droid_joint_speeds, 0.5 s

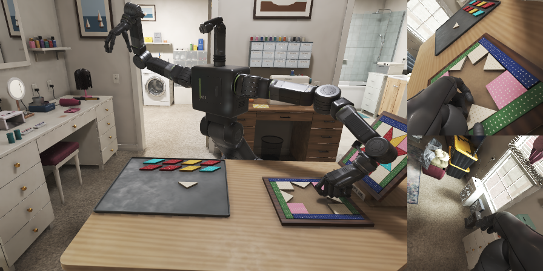R joints 133 69 -68 97 95 -115 29, 341 -392 475, 0 0 -100, 100 0 0, 96, tips 15 -12 123, 21 106 124, 4 106 125, -13 107 122, -28 104 102. L joints 101 99 -124 51 142 -82 -110, 204 687 11, -3 -2 -100, -63 78 0, 24, tips 16 -20 106, 17 -74 108, 6 -43 70, -10 -41 63, -21 -39 56. Torso joints 293. Base. Camera 1059 851 514, -69 -63 -35, -67 74 1

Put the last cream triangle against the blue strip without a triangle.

[0.00, 0.00, 0.00, 0.00, 0.00, 0.00, 0.00, 0.00, 0.000, 0.000, 0.000, 0.000, 0.000, 0.000, 0.000, 0.000, 0.000, 0.000, 0.000, 0.000, 0.000, 0.000, 0.000, -0.02, 0.08, 0.40, 0.35, -0.33, -0.14, 0.23, 0.73, 0.000, 0.003, 0.000, 0.000, -0.002, 0.000, 0.000, 0.000, 0.005, 0.000, 0.000, 0.004, 0.001, 0.000, 0.003, 0.000, 0.000, 0.000, 0.000]
